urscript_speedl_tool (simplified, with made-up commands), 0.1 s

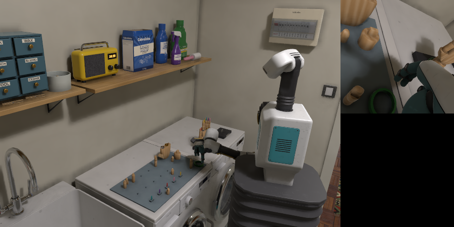R 206 852 1505, 0 100 0, -28 0 96, 73, tips 15 3 125, 24 91 125, 6 90 126, -10 40 66, -22 39 60. Base. Camera 1761, 1 35 94, 100 -3 0

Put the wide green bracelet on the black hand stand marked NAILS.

speedl(in_tool([0.000, -0.002, 0.027, 0.00, 0.00, 0.00]), a=5)
rq_move(62)
set_thumb([0.000, 0.000, 0.000])
set_index([0.000, 0.000, 0.000])
set_middle([0.000, 0.000, 0.000])
set_ring([0.000, 0.000, 0.000])
set_little([0.000, 0.000, 0.000])
set_base([0.000, 0.000, 0.00])
